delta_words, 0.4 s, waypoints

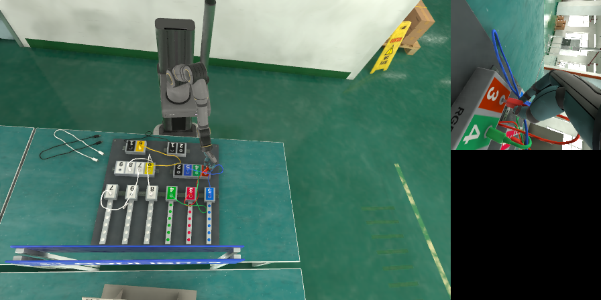R 94 1295 551, -34 70 -63, 89 2 -46, 3, tips 14 28 104, 13 49 106, 5 38 53. Base. Camera 1366, 13 88 46, 99 -15 0

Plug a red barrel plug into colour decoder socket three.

R left 1 down 6 cw 6 close 3t500509498i501491497m500500500 B500500500
